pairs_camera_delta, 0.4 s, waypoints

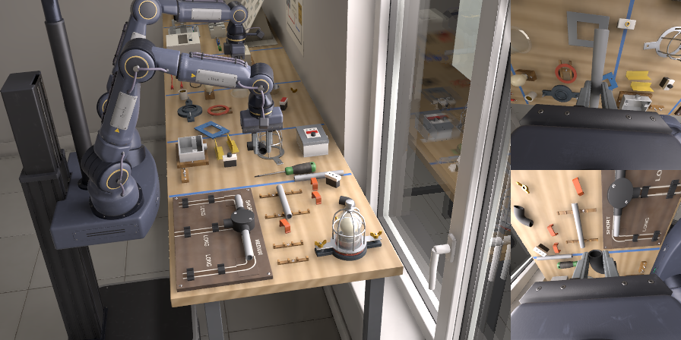R 19 -62 1673, 2 78 63, -99 12 -11, 25. L -70 -354 2165, -2 86 51, 15 51 -85, 19. Base. Camera 1023, -6 -85 -52

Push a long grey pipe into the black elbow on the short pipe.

R: position x=+1 y=+1 z=-1 rotation rx=+0.1 ry=+0.4 rz=-0.6 grip=-24 | L: position x=+0 y=+0 z=+0 grip=-19 | base forward=+1 left=-114 turn_left=+0.0
